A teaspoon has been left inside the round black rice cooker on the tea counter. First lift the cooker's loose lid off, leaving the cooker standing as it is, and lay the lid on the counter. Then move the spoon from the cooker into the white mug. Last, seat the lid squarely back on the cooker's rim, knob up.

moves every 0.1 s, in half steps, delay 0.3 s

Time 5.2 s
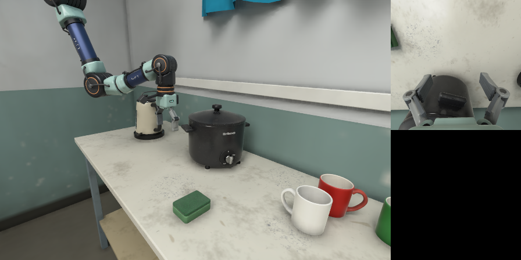C518 R475558430500600500434500575096e405519454

hold
R500496500
R500486500e500486500
R500470500e500468500
R502456501e500456500
R500448500e503454499
R500448500e503456499
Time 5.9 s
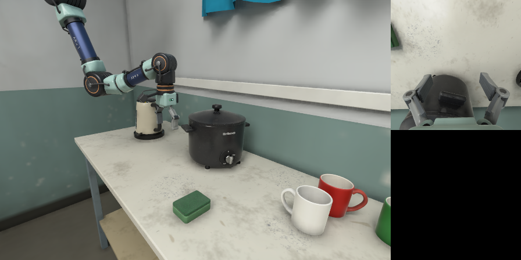C518 R475555430500600500434500575096e405518454

R500452500e502456501
R500456500e500456500
R500456500e500456500
R500458500e500456500
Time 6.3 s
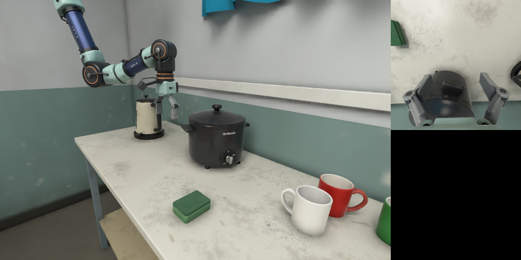C518 R475545430500600500434500575096e405509453

R500458500e500456500
R500458500e500456500
R500456500e500456500
R500462500e498458499
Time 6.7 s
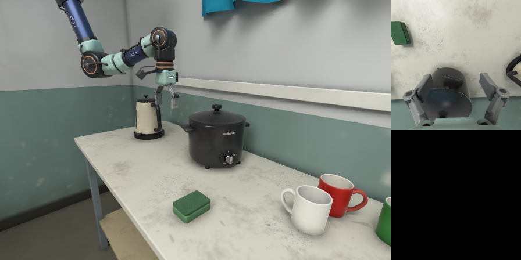C518 R475536430500600500434500575096e405500453

R500472500e497460501
R500486500
hold
hold
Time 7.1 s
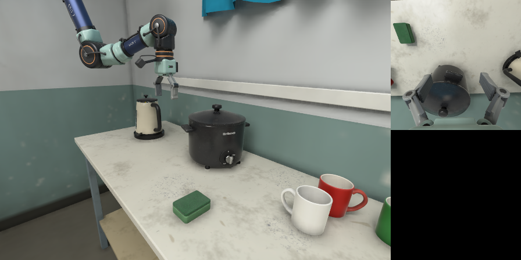C518 R475527430500600500434500575096e405491453

R500498500
hold
R496500505500504500495
R471504529500530500500
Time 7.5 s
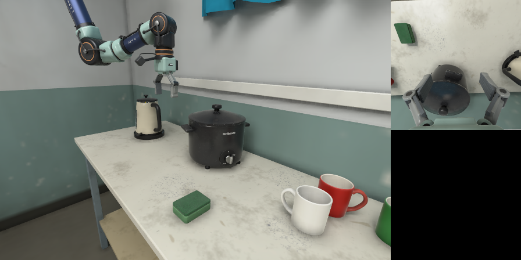C518 R475526430500600500434500575096e405488454

R439508560500560500490
R418512579500578500500
R417512583500584500494
R414514584502586501500
R416514580502584501494
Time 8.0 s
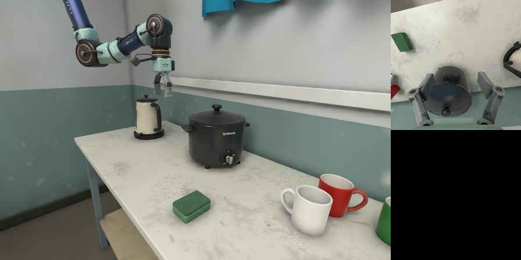C518 R469527436500600500452500588087e398490457

R414514584502586501500
R418512579502582501500
R444508553504556501500
R477504521
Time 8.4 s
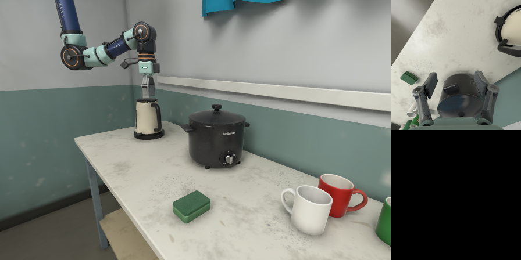C518 R452530454501600499510501600077e379493463

R499500504502504501500
hold
hold
hold
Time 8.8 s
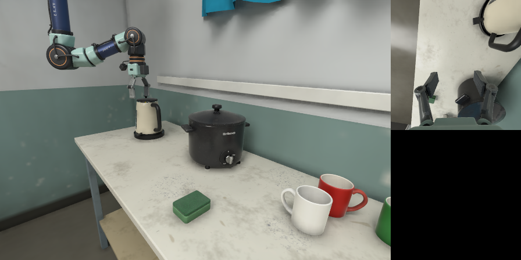C518 R441531465500600500547500588076e367493463

B500496503
B500489510
B499480518
B499471525
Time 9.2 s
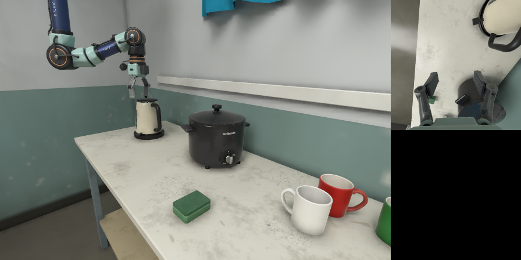C518 R441531465500600500547500588076e367493463

B499462533
B499454540
B500447546
B500441551
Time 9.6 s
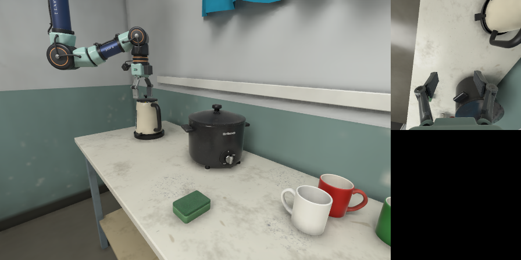C518 R446531461500600500542500591076e372493457

B500437555
B500432560
B501430562
B501426565
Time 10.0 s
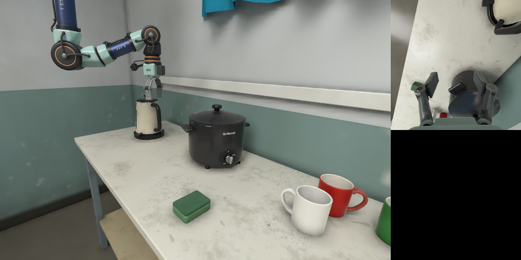C518 R461531454500600500530500596076e387493440

B501425566
B501428563
B501428563
B500431560
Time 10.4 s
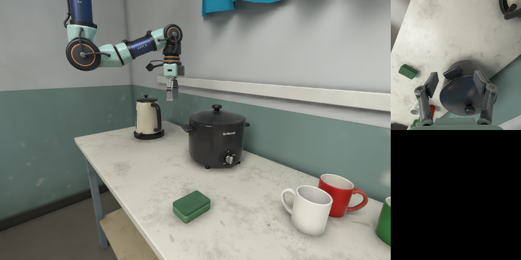C518 R482531448500600499512500599076e411493421

B500434558
B500438555
B500445549
B500452542
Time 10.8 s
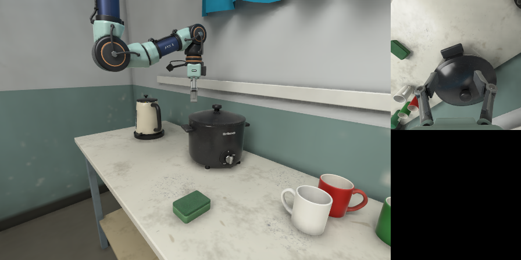C518 R503531446500600500494500600076e438493406

B500458536
B499466530
B499474523
B499483515
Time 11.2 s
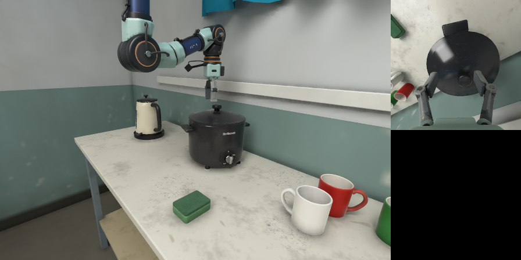C518 R520531447500600500480500598076e462493398

B500492507
hold
hold
hold
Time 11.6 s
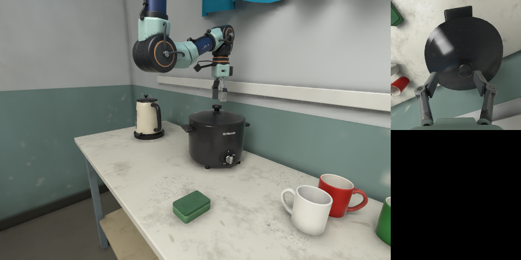C518 R527531448500600500474500597076e474493396

hold
R497522523500498500490
R494542543500496500484
R494548536500496500500
R497542514
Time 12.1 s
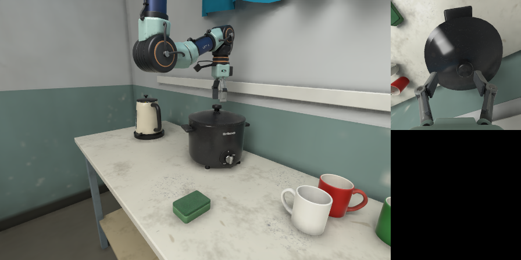C518 R526531448500600500474500597076e474493396

R498526499502498501500
hold
R500500500
R500500500500500500460
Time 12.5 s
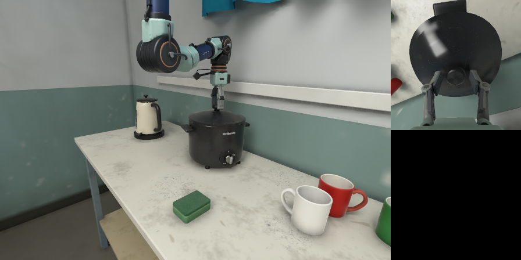C518 R526540454500600499472501596060e476493397

R500500500500500500460
R500500500500500500460
R500500500500500500460
R500500500500500500460
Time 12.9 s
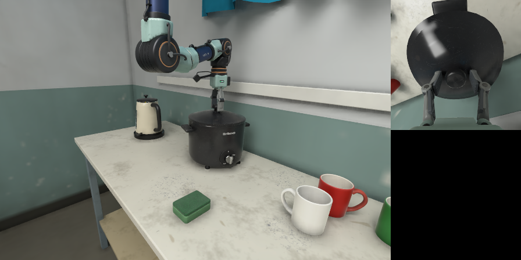C518 R525541454500600500472500596060e476493397

R500500500500500500490
R500500500500500500490
R500500500500500500490
hold
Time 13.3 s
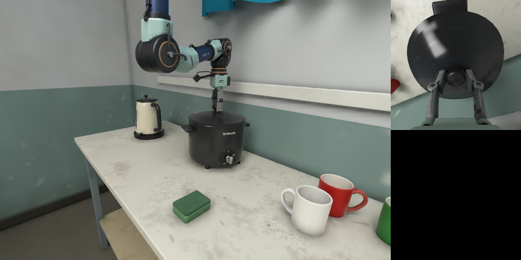C518 R525541454500600500472500596043e476493397

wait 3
R500486500
R506470496
R531462476
R561464451
R579476433
R588486427
R586496425
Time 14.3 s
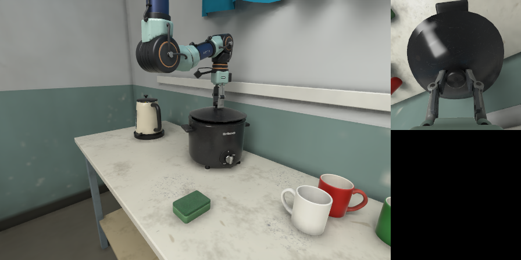C518 R528536452500600500471500596043e476493397

R588498426
R589498424
R591496425
R589496424
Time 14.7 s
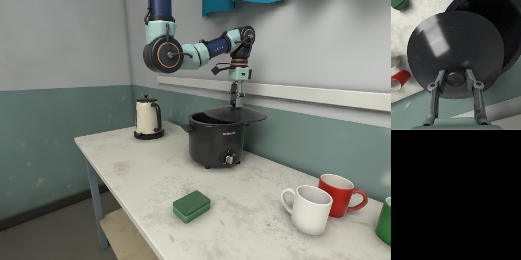C518 R544534437499600501471499596043e479493402

R588498426
R582514432
R574534439
R546568460
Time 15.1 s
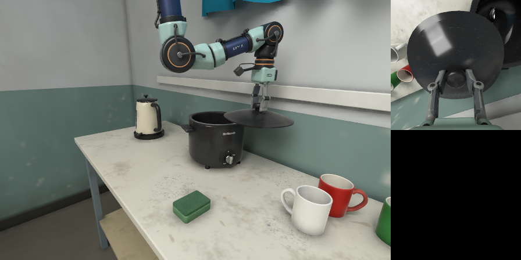C518 R562534421499600501471499596043e490493405

R519594484
R501610498
R500612500
R500610500
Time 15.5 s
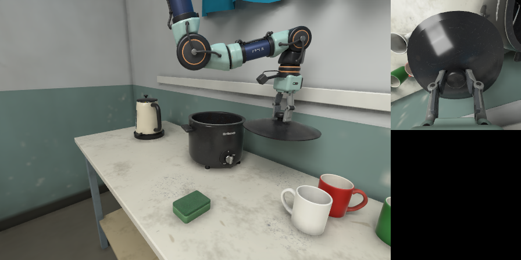C518 R576542409499600500472499596043e501491404

R499606502
R499602502
R499590502
R502564501
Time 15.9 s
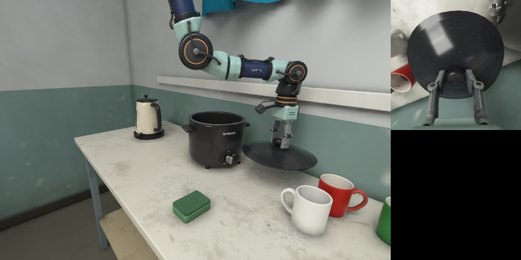C518 R577565408499600500472500596043e503490404

R502542501
R502518501
hold
hold
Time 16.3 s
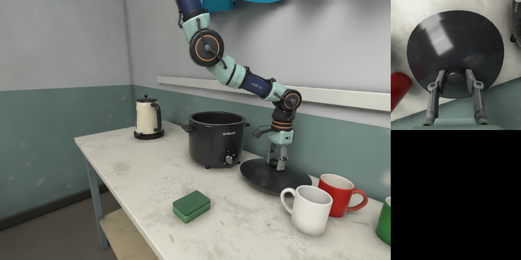C518 R576585408499600500472500596043e511488404

hold
hold
R500502500500500500523
hold
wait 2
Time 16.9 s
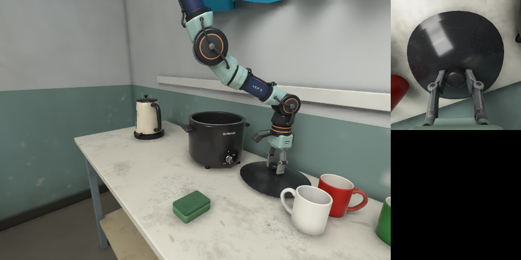C518 R576587409500600500472500596043e513487405

hold
hold
R496476505
R488434513
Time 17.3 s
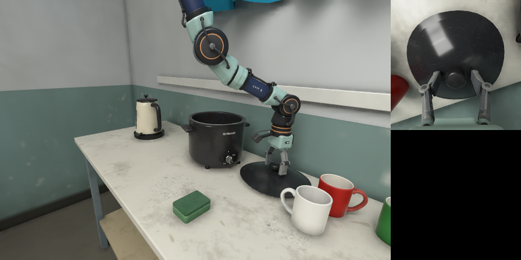C518 R576587409500600500472500596066e513487405

R476402523500500500494
R465392533
R458388541500500500491
R453388548
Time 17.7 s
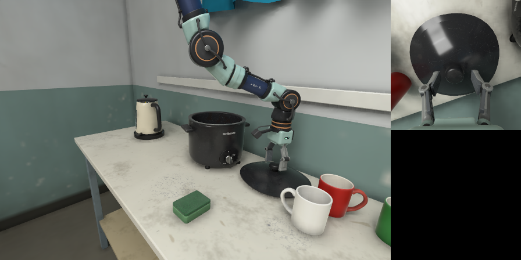C518 R576581410500600500472500596066e507489405

R447396552501500503495
R439404561
R428422570501500503495
R420444580
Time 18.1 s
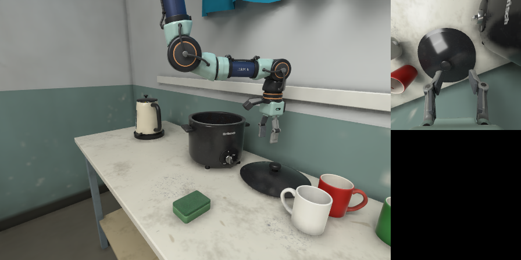C518 R568558418501600500472501596056e492492404

R413468588500500504496
R408486590
R408496590501500503496
R408500590
